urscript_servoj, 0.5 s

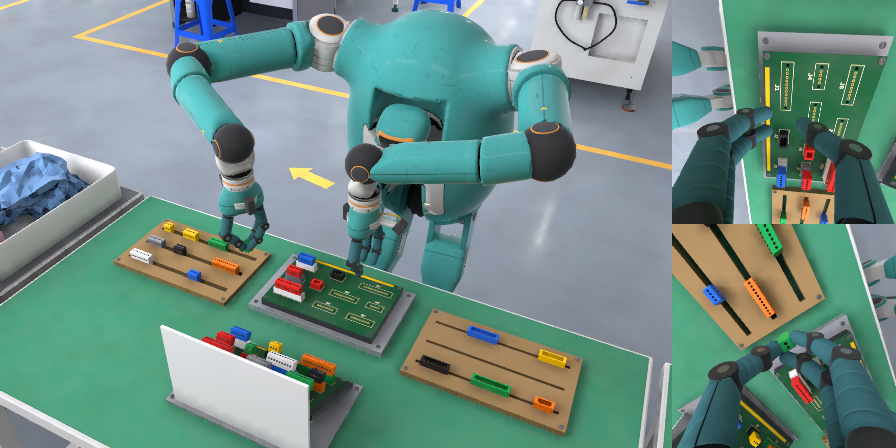R joints 86 61 -73 100 92 -85 -94, 471 -202 102, -6 0 -100, -87 49 5, 1, tips 0 -10 144, 12 14 147, -12 2 143. L joints 99 40 -85 102 -86 78 81, 409 32 92, -6 0 -100, 100 -1 -6, 25, tips 0 22 145, 12 -21 147, -12 -21 147. Torso joints 467. Base. Camera 1302 400 880, -73 -35 -58, -44 90 2
servoj([1.5017, 1.0671, -1.2820, 1.7451, 1.5980, -1.4816, -1.6360]) # right
rq_move(253) # right
set_thumb([0.000, -0.010, 0.144]) # right
set_index([0.012, 0.014, 0.147]) # right
set_middle([-0.012, 0.002, 0.143]) # right
servoj([1.7273, 0.7016, -1.4910, 1.7881, -1.5028, 1.3606, 1.4188]) # left
rq_move(204) # left
set_thumb([0.000, 0.022, 0.145]) # left
set_index([0.012, -0.021, 0.147]) # left
set_middle([-0.012, -0.021, 0.147]) # left
set_torso([0.467])
set_base([0.000, 0.000, 0.0000])

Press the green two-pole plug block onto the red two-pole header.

servoj([1.5974, 0.7805, -1.3156, 1.6558, 1.5892, -1.5014, -1.4275]) # right
rq_move(255) # right
set_thumb([0.000, -0.001, 0.140]) # right
set_index([0.012, 0.000, 0.142]) # right
set_middle([-0.012, 0.000, 0.143]) # right
servoj([1.6509, 1.0526, -1.5022, 1.9580, -1.5127, 1.3307, 1.2272]) # left
set_index([0.012, -0.020, 0.147]) # left
